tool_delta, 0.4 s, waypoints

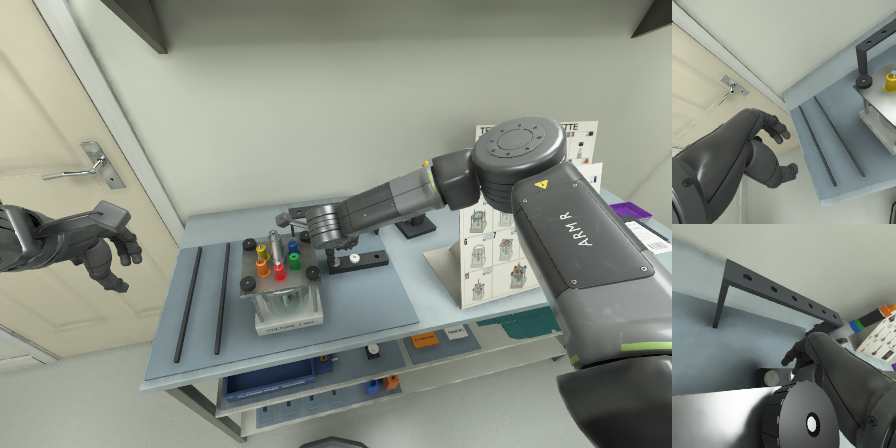R 3 533 457, 0 100 0, 30 0 95, 23, tips 15 21 125, 15 73 125, 6 43 74, -10 40 66, -22 39 60. L -335 349 260, 0 100 0, 30 1 -95, 40, tips 15 -19 124, 24 -74 126, 6 -74 125, -10 -40 66, -21 -39 59. Base. Head -13 41. Camera 1404, 1 68 73, 100 -1 0

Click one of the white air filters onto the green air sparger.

R501499528500500500501t500499500i500500500m500500500l500500500 L500500500500500500499t500500500i500500500m500500500r500500500l500500500 B500500500 E501500
